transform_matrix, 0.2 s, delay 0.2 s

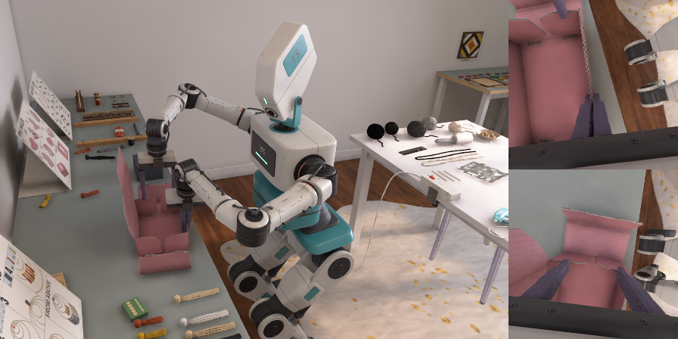R 482 -141 88, 2 1 -100, -99 11 -2, 95. L 427 21 44, -2 -26 -97, -99 15 -2, 3. Base. Camera 717 1238 907, -36 -81 -46, -92 38 4
right matrix: -0.113 -0.993 0.017 0.482 -0.994 0.113 0.008 -0.141 -0.010 -0.016 -1.000 0.088; gripper: 0.095
left matrix: -0.146 -0.989 -0.017 0.427 -0.955 0.145 -0.260 0.021 0.260 -0.022 -0.965 0.044; gripper: 0.003
base: 0.000 0.000 0.000

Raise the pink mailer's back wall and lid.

right matrix: -0.113 -0.993 -0.019 0.483 -0.994 0.113 0.010 -0.143 -0.008 0.020 -1.000 0.075; gripper: 0.096
left matrix: -0.140 -0.990 -0.025 0.429 -0.955 0.142 -0.259 0.021 0.260 -0.012 -0.965 0.043; gripper: 0.019
